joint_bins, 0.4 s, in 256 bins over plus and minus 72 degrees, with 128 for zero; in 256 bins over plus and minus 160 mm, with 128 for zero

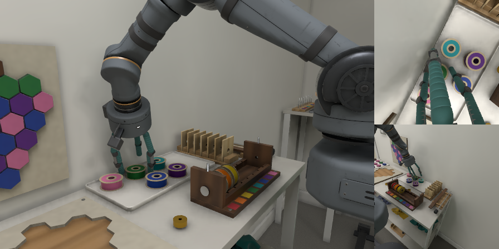R joints -74 60 47 90 -51 44 54, 593 159 33, 29 -33 -90, -37 -90 21, 75. Torso joints 737. Base. Camera 53 609 308, 61 -76 -23, -78 -63 0

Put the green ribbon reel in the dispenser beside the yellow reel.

128 128 128 128 128 128 128 126 128 128 128 128
